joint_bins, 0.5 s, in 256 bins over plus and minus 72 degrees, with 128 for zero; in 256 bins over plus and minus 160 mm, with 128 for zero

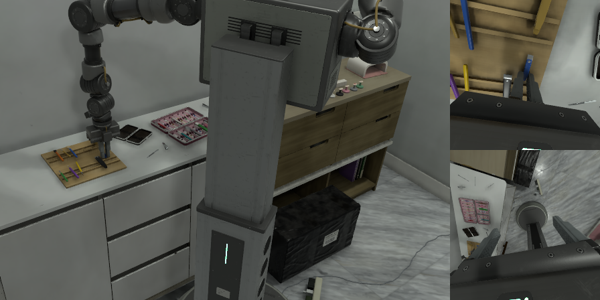R joints 139 -10 -132 102 -31 38 -156, 456 15 1273, 0 0 -100, 0 -100 0, 110. L joints 5 79 -98 90 2 -10 -32, 63 603 793, 0 0 -100, 84 -54 0, 9. Torso joints 926. Base. Camera -1187 -377 1828, 78 31 -54, 41 -91 6

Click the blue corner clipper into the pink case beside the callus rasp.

128 128 128 128 128 128 128 255 140 134 137 149 106 114 136 0 128 128 128 128
